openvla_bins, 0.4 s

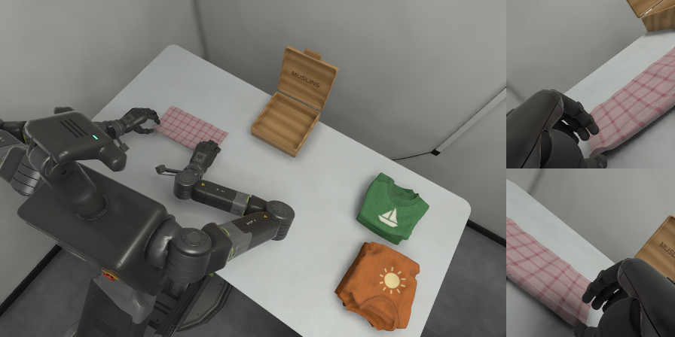R -174 -55 1164, 10 -2 99, 32 -95 -5, 25, tips 15 27 124, 21 67 125, 4 67 125, -13 68 122, -27 70 109. L -387 -165 1216, 34 12 93, -58 80 11, 25, tips 15 -27 125, 21 -67 125, 4 -67 125, -13 -67 122, -28 -70 110. Base. Camera 1072, -1 -41 -91

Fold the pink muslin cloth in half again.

128 127 124 124 125 127 73 128 128 128 128 128 128 128 129 128 128 128 128 128 128 128 127 127 124 125 125 129 73 128 128 128 128 127 128 128 128 128 128 128 128 128 128 128 128 128 128
